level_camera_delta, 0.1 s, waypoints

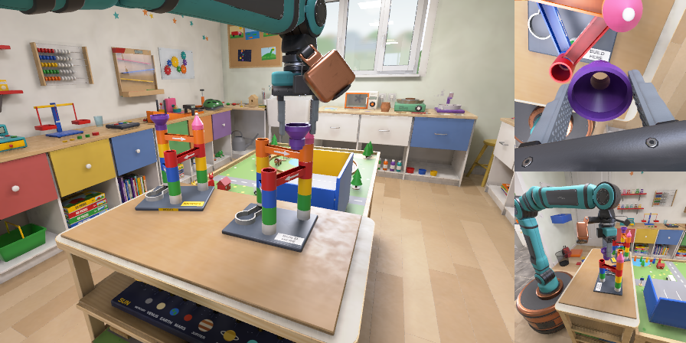R 88 115 613, 0 100 -1, 100 0 3, 57. Camera 1151, -1 33 94, 100 2 0

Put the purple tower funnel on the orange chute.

R438473562501500501490
